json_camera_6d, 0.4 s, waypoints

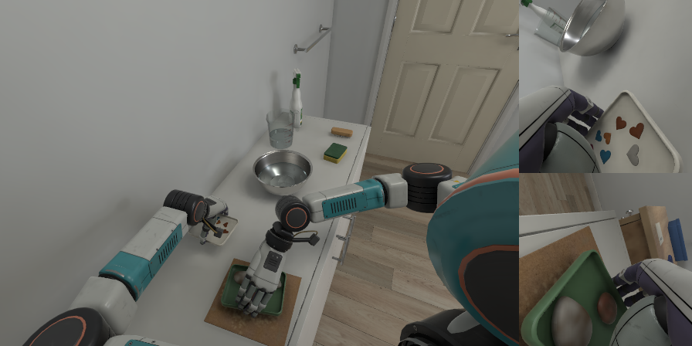R -7 289 677, -40 63 66, -20 65 -74, 93, tips 16 -12 121, 22 109 116, 4 107 122, -13 102 119, -29 99 100. L -134 157 804, -14 70 70, -44 59 -68, 93, tips 15 11 121, 21 -104 119, 4 -104 123, -12 -98 120, -28 -97 100. Camera 688, -7 -77 -64
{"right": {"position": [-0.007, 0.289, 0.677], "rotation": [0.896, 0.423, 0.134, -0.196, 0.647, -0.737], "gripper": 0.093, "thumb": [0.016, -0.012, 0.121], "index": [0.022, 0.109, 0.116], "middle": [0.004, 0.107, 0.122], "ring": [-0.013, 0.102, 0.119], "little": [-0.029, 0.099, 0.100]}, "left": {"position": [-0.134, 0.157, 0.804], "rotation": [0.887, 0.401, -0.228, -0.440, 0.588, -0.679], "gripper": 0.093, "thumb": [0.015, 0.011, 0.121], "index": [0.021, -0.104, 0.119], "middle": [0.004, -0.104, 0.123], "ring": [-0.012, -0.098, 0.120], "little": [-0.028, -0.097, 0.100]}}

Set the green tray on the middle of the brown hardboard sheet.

{"right": {"position": [-0.010, 0.308, 0.681], "rotation": [0.895, 0.426, 0.134, -0.197, 0.646, -0.738], "gripper": 0.091, "thumb": [0.014, 0.004, 0.122], "index": [0.021, 0.093, 0.121], "middle": [0.004, 0.096, 0.124], "ring": [-0.013, 0.102, 0.119], "little": [-0.029, 0.100, 0.100]}, "left": {"position": [-0.132, 0.176, 0.823], "rotation": [0.886, 0.403, -0.229, -0.443, 0.587, -0.678], "gripper": 0.085, "thumb": [0.015, -0.002, 0.123], "index": [0.020, -0.093, 0.121], "middle": [0.004, -0.095, 0.123], "ring": [-0.012, -0.098, 0.119], "little": [-0.028, -0.097, 0.100]}}
